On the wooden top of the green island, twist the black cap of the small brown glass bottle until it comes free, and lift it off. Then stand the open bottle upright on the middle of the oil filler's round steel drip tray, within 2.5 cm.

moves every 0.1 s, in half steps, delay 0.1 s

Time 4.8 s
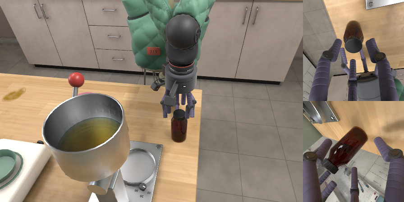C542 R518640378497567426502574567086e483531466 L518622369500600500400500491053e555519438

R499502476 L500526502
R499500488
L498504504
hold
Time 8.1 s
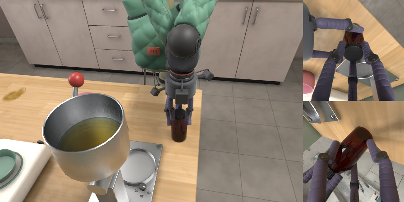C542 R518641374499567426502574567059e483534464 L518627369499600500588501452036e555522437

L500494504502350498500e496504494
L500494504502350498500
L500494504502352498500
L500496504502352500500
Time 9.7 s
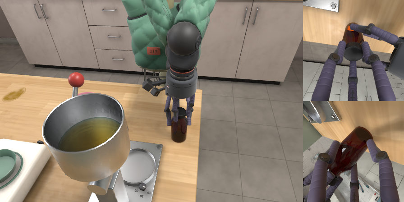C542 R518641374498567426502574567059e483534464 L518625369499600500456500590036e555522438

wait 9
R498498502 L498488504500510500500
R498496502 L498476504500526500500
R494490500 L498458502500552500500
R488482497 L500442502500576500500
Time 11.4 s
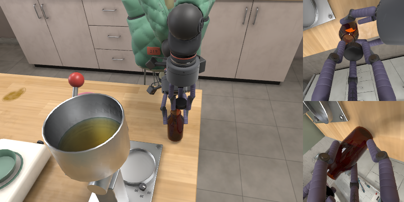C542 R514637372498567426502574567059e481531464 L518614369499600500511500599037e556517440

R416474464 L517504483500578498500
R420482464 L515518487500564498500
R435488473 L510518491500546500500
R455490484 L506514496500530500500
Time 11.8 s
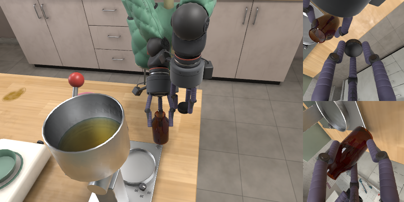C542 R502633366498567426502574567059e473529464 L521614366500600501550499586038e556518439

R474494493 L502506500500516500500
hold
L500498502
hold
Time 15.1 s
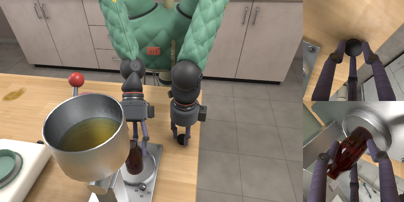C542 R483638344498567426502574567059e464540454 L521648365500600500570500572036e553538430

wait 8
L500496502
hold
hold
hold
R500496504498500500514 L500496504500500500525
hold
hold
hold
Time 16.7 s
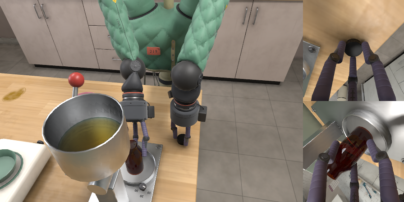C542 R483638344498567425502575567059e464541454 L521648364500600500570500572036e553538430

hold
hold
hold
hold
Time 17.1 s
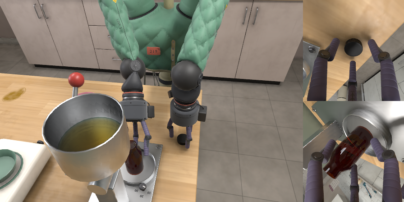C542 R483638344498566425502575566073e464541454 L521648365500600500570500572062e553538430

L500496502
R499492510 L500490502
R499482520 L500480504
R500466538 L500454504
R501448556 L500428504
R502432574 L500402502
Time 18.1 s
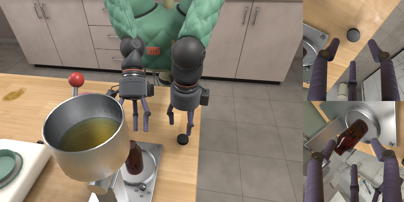C542 R483625358498566425502575566073e461526465 L521630365500600499570500572062e555527435

R502462544 L500442502
R501478526 L500466502
hold
L500492502
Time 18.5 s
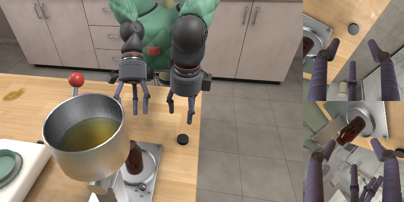C542 R484618365498566425502575566073e460519472 L521620365500600500570500572062e556522437

hold
hold
hold
hold
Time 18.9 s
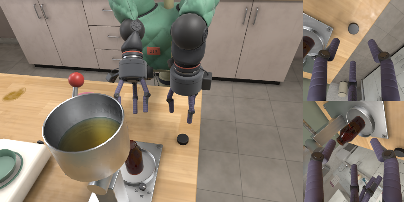C542 R484618366498566425502575566073e460518472 L521619365500600500570500572062e556521437

hold
hold
hold
hold
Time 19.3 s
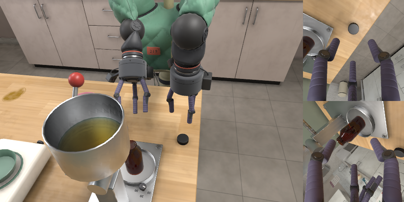C542 R484618366498566425502575566073e460518472 L521619365500600500570500572062e556521437

done
